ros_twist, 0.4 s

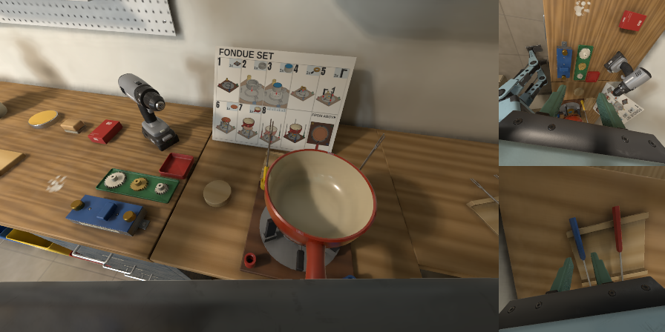R 339 -778 70, -1 0 -100, -15 99 0, 34. L 409 504 333, 20 -42 -88, 92 -23 32, 58. Base. Camera 154 0 494, 63 0 -77, -1 -100 0

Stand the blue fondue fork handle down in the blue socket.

right_twist: {linear: {x: 0.002, y: -0.001, z: -0.089}, angular: {x: 0.00, y: 0.01, z: 0.02}}
right_gripper: {position: 0.034}
left_twist: {linear: {x: 0.000, y: 0.000, z: 0.000}, angular: {x: 0.00, y: 0.00, z: 0.00}}
left_gripper: {position: 0.058}
cmd_vel: {linear: {x: 0.000, y: 0.000}, angular: {z: 0.000}}
